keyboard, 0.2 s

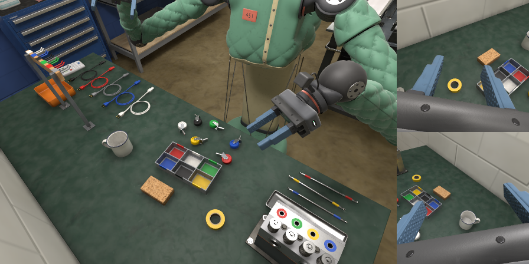R -312 278 789, -1 35 -93, -92 -37 -13, 110. L 102 413 326, -85 45 -29, -22 20 95, 54. Camera 760, -7 76 64, 100 9 0

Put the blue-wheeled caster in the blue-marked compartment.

L> a9 f28 w33 i3 q6 l3
